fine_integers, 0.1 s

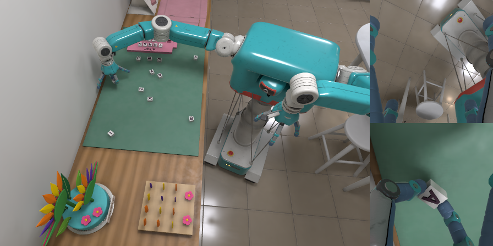R 342 -764 57, 1 0 -100, 44 90 1, 22, tips 0 -17 123, 89 0 114, 0 19 123, -89 0 114. L 418 34 271, 0 0 -100, 0 -100 0, 126, tips 0 73 123, 73 0 123, 0 -73 123, -73 0 123. Base. Camera 931 -110 983, -47 -19 -86, -41 91 2
34195,-76439,5706,7124,30528,83,2179,0,-1662,12299,8926,0,11443,0,1857,12306,-8858,0,11390,41754,3391,27076,-31414,-9,41,12610,0,7272,12312,7279,0,12308,0,-7278,12309,-7279,0,12308,0,0,0

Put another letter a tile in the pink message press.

28534,-77150,5758,8652,30189,184,693,0,-1408,12195,9202,0,11207,0,1369,12116,-8864,0,11382,41715,3400,27085,-31416,-8,18,12610,0,7273,12312,7279,0,12308,0,-7278,12309,-7280,0,12308,6,0,-2
